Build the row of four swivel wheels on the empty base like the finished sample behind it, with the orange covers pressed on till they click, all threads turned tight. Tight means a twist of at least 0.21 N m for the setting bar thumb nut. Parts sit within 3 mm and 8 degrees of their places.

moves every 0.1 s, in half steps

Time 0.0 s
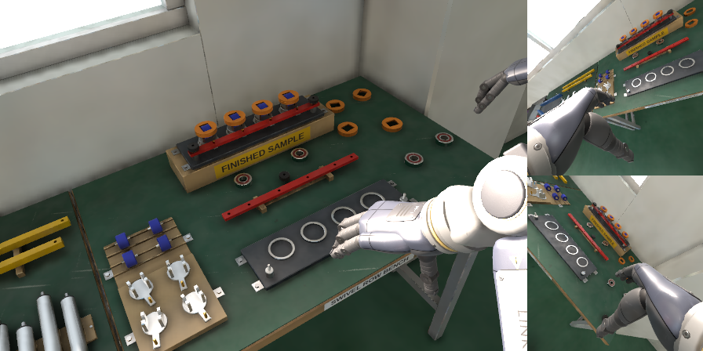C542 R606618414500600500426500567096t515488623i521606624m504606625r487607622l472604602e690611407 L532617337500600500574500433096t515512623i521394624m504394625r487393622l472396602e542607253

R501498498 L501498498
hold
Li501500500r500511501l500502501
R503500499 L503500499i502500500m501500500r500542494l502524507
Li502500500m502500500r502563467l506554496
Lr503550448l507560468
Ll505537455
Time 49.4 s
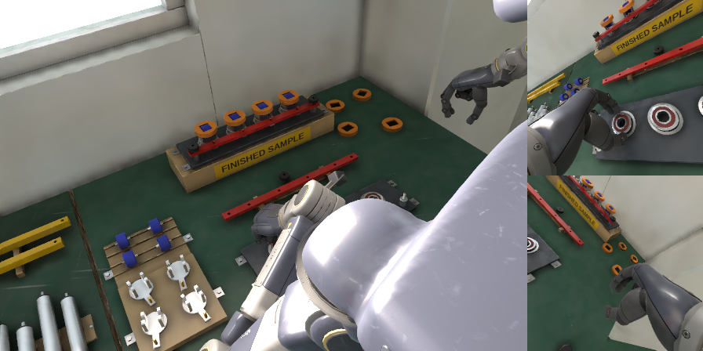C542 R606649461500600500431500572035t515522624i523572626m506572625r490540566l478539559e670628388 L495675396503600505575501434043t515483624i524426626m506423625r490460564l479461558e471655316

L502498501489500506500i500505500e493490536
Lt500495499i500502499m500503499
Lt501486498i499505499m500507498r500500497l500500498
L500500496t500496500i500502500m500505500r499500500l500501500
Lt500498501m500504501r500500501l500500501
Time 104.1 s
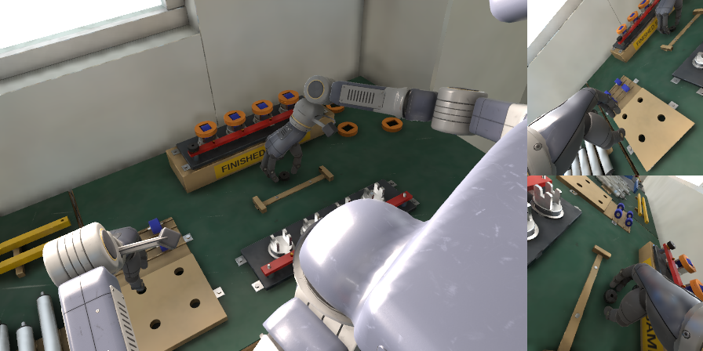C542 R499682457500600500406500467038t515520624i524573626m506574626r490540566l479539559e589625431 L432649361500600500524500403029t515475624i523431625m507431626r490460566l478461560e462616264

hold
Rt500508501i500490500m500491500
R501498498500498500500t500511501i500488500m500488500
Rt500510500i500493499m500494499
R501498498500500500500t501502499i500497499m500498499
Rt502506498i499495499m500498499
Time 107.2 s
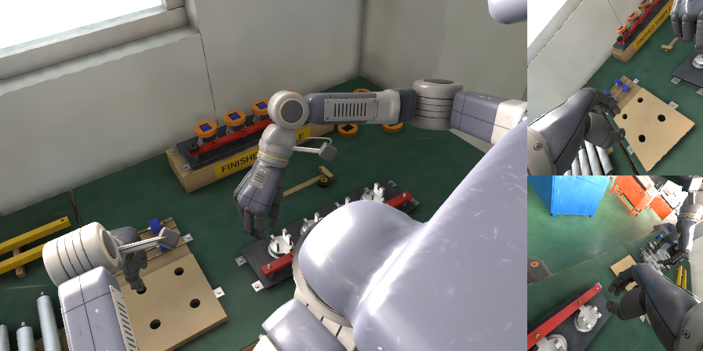C542 R489654388501600500436500423015t515532625i524562626m506562625r490540566l478539560e577617429 L432649361500600500524500403029t515475624i523431625m507431626r490460566l478461560e462616264

R533434446500568500500t500491500i500509500m500509500e531458525
R542456430500566500500t500488500i500512500m500512500e515478512
R545472421500566500500e490518492
R545474416500568500500e461518479
R540478423500564500500m500501500
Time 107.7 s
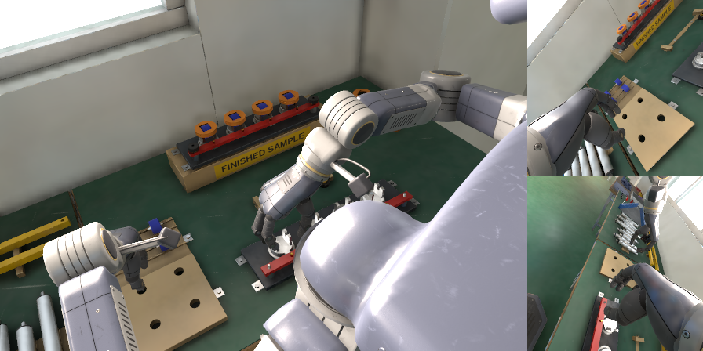C542 R500642370500600501403501476038t515520625i524574626m506574625r490540566l478539560e577614430 L432649361500600500524500403029t515475624i523431625m507431626r490460566l478461560e462616264

R531488441499550502500
R523498462498532499500
R513502482498514499500
R507504494500504500500
hold
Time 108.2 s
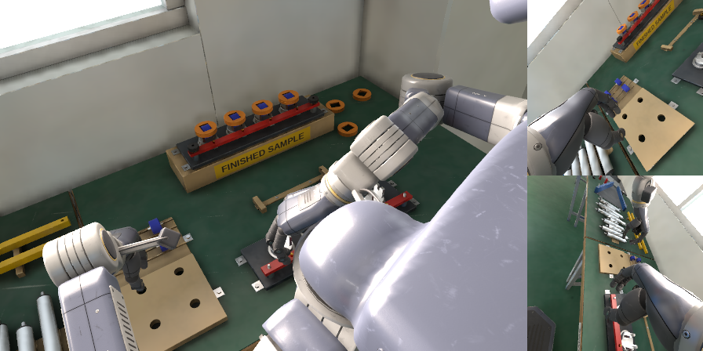C542 R504641361500600500400500502039t515520625i524574626m506574625r490540566l478539560e569613426 L432649361500600500524500403029t515475624i523431625m507431626r490460566l478461560e462616264

hold
hold
hold
R483514517496502499500
R462534539494508498500e519516507
R438554562491512496500
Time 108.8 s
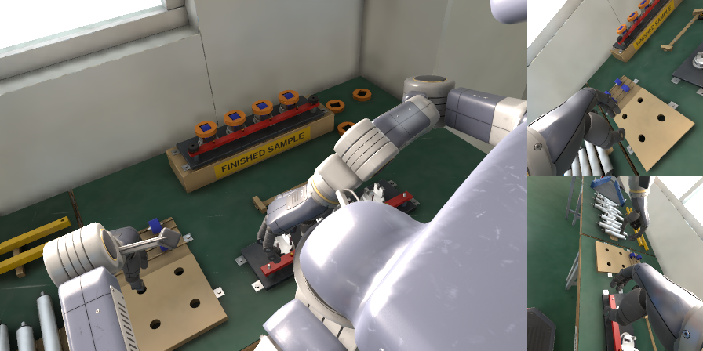C542 R498647366501600497400502506039t515520625i524574626m506574625r490540566l478539560e571615427 L432649361500600500524500403029t515475624i523431625m507431626r490460566l478461560e462616264

R419568576488514498500
R413574582485514499500
R418574580487514499500e499530487
R438562562491512501500e492518488
R459548540494508500500
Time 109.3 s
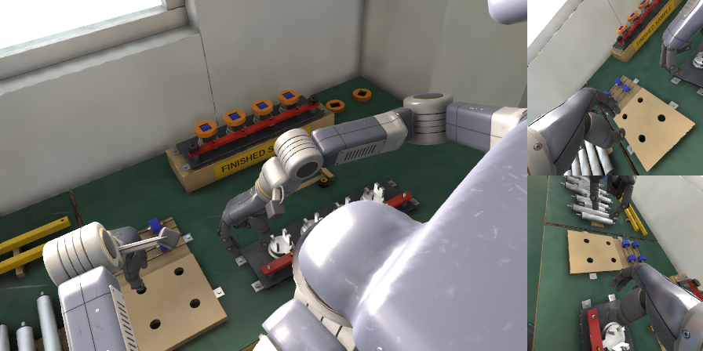C542 R479664384503599486402505516039t515520625i524574626m506574625r490540566l478539560e572623424 L432649361500600500524500403029t515475624i523431625m507431626r490460566l478461560e462617264

R480526518497504501500
R496510505
hold
hold
hold
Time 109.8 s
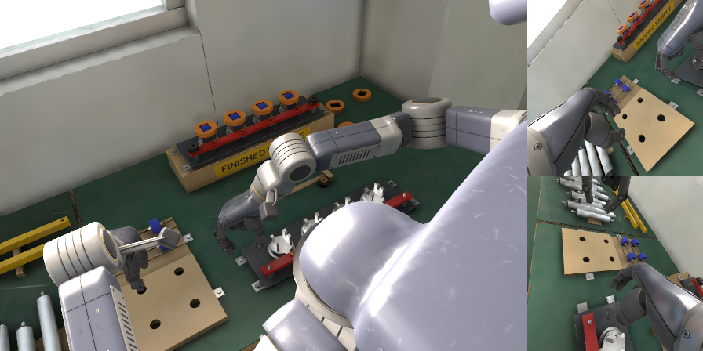C542 R476668387503599485402505518039t515520625i524574626m506574625r490540566l478539560e572625423 L432649361500600500524500403029t515475624i523431625m507431626r490460566l478461560e462617264

R503476499502500501500
R505452493504500501500
R514428475507500503500
R526416454510500502500e479454505
R539424431510500502500e474454501
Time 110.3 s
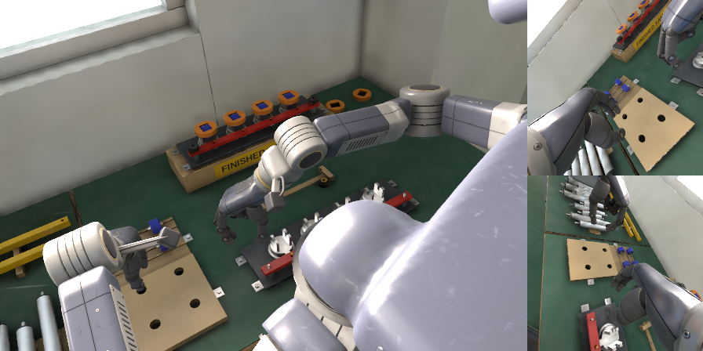C542 R479652380501600491402503518039t515520625i524574626m506574625r490540566l478539560e569618425 L432649361500600500524500403029t515475624i523431625m507431626r490460566l478461560e462616264

R547440415510500502500e469462492
R551450412511500500500
R547454417511500500500
R536470434506500500500
R525486456504500501500
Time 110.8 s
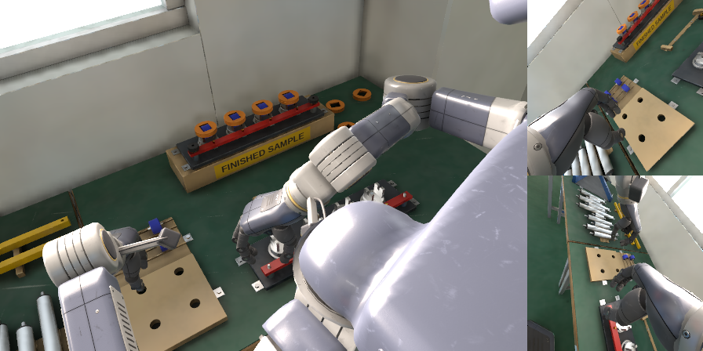C542 R490641360500600499402500519039t515520625i524574626m506574625r490540566l478539560e559610420 L432649361500600500524500403029t515475624i523431625m507431626r490460566l478461560e462616264

R515496478
R507502494
hold
hold
hold
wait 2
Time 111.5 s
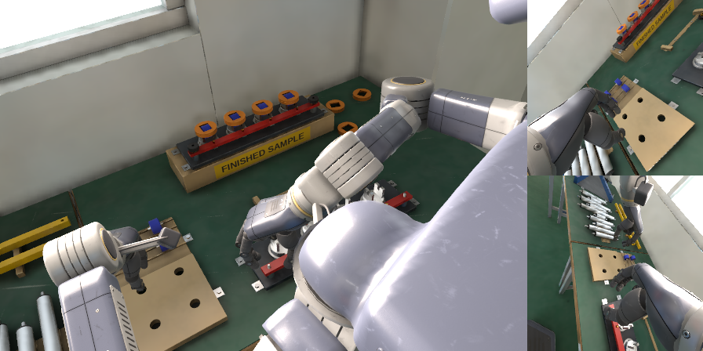C542 R491641359500600500402500519039t515520625i524574626m506574625r490540566l478539560e558610419 L432649361500600500524500403029t515475624i523431625m507431626r490460566l478461560e462616264

R513506522e520500516
R523514552502500501500e544506532
R534522584e576516548
R543530606502500501500
R547532617502500501500
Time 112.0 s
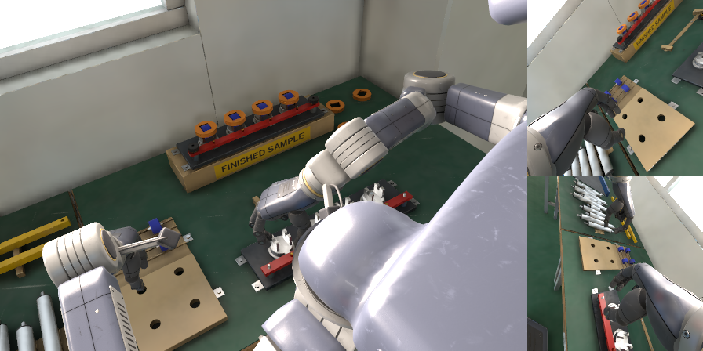C542 R497646376499600501402499519039t515520625i524574626m506574625r490540566l478539560e574613429 L432649361500600500524500403029t515475624i523431625m507431626r490460566l478461560e462616264

R547534619504500501500
R547534619e621522525
R549534619e617516513
R549534619504500500500e610514504
R549534619e598512495
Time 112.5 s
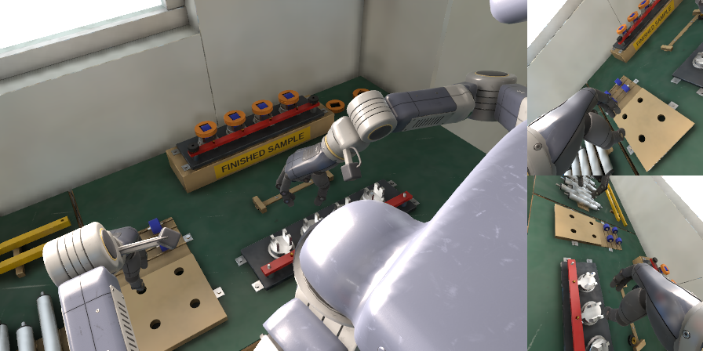C542 R510656409499600504402498519039t515520625i524574626m506574625r490540566l478539560e607620435 L432649361500600500524500403029t515475624i523431625m507431626r490460566l478461560e462616264

R548534621504502501500e588510489
R546534620e576508486
R546532616504500501500e561508485
R542530608e545506487
R534528584e528506489
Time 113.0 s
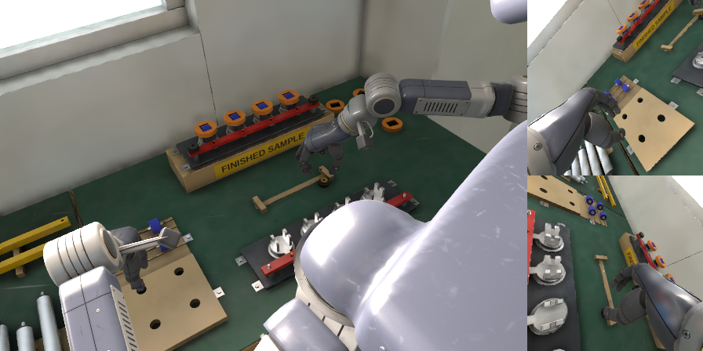C542 R521665441498600506402497519039t515520625i524574626m506574625r490540566l478539560e626622432 L432649361500600500524500403029t515475624i523431625m507431626r490460566l478461560e462617264

R524526554502500501500e514508492
R512518526
hold
R501500498
hold
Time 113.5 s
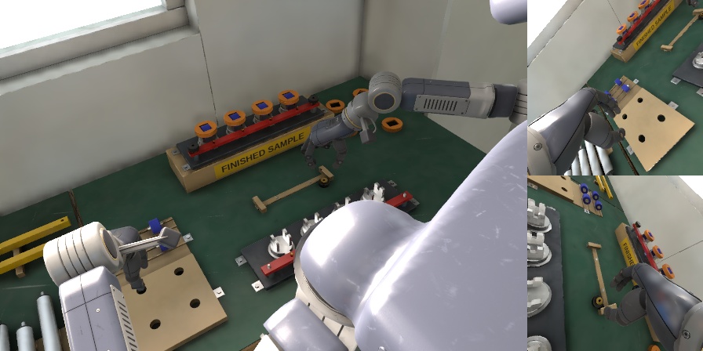C542 R524669449498600507402496519039t515520625i524574626m506574625r490540566l478539560e628623430 L432649361500600500524500403029t515475624i523431625m507431626r490460566l478461560e462617264

hold
hold
hold
R503520497
R503544497503500499500
R503554499
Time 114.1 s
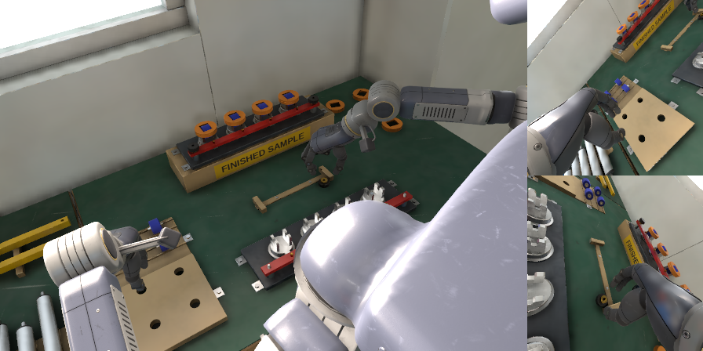C542 R524676449498600508402497519039t515520625i524574626m506574625r490540566l478539560e628626429 L432649361500600500524500403029t515475624i523431625m507431626r490460566l478461560e462617264

R501550498
R501538498
R503524499
R503510499e500498500
hold
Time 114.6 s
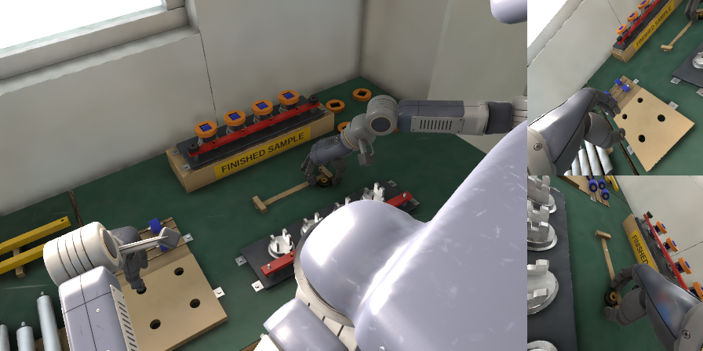C542 R524683448498600508402497519039t515520625i524574626m506574625r490540566l478539560e628630427 L432649361500600500524500403029t515475624i523431625m507431626r490460566l478461560e462616264

hold
hold
Rt500505500i500495500m500496500 Lt500506501i500495501m500495500
Rt500512500i500488500m500488500 Li500494501m500494500
Ri500492500 Lt500505500i500495500
Rt500505499i500493499m500495500
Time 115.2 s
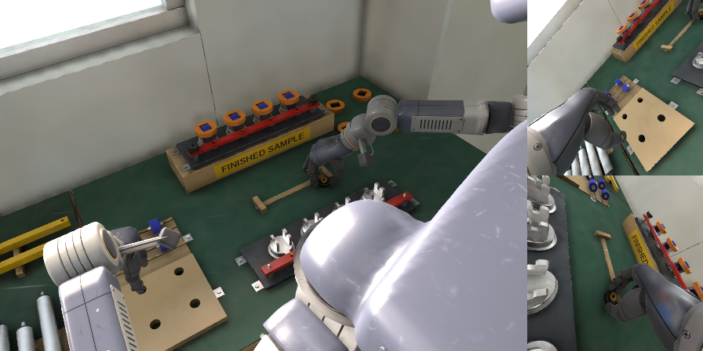C542 R524683449498600508402496519023t515528625i524566626m507565625r490540566l478539560e628630427 L432649361500600500524500403039t515480625i523426626m507426626r490460566l478461560e462616264

Ri500497499m500501500 Lt500501500
Rt501507498i499495499m500498499r500500499l501500499
Rt502513496i499493498m500495498r500500497l501500497
Rt502515496i499491498m499494498 L504498501
R503498499r500500497l501500497 L507498509497496492500
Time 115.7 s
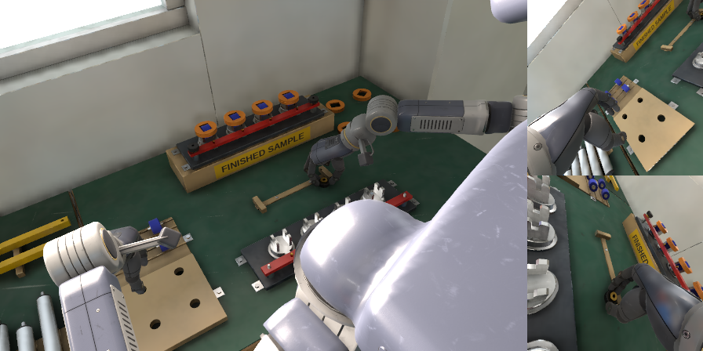C542 R524683449498600508402497519020t515529624i524565626m506564624r490540563l479539557e628630427 L433649361500600500524500403041t515481625i523425625m507425626r490460566l478461560e462616264

R503494499r500500497l501501497 L514500520494490483500
R502486501i498491497 L524500537490484470500
R500480500r500500497l500500498 L533502553484478458500
R501480498l500500498 L546504571479470443500e442474589
R501480498497502501500r499501497l500500498 L556508583476464433500
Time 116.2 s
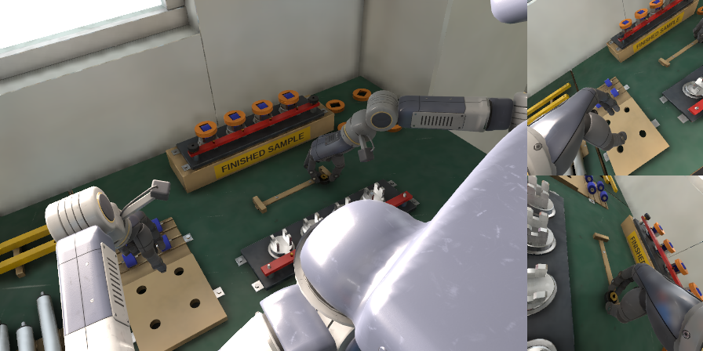C542 R524680448498600508402497519020t515529624i524564626m506564624r491540559l479540554e628628428 L441650373534594491537478410041t515481625i523425625m507425626r490460566l478461560e450612279

R503470499493504508500 L569512595473460425500
R503458499487508517500l500501498 L579516601471456420500
R501452496478512524500 L587520604469454418500e490534610
R498448493469516531500r500501499l500501499 L593524604470454416500e505546598
R495448492464520538500 L599526600470454416500e520562583
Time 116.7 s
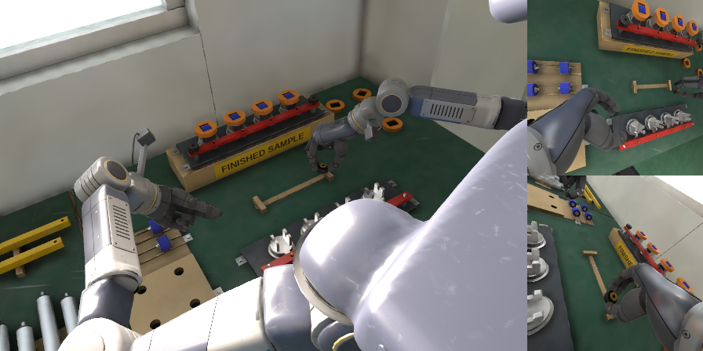C542 R523669447481598492406484530020t515529624i524564626m506564624r490541557l478541551e633631425 L464653401592540499531427439041t515481625i523425625m507425626r490460566l478461560e445619308

R491450490460522543500 L601528594469454418500e533574566
R490456488457524546500r500502499l500501500 L598526585471458425500e539574549
R489464485456526547500 L596524573475460431500e543572534
R487472484457524546500 L588520561478466440500
R486478486460522543500 L579516550483472450500
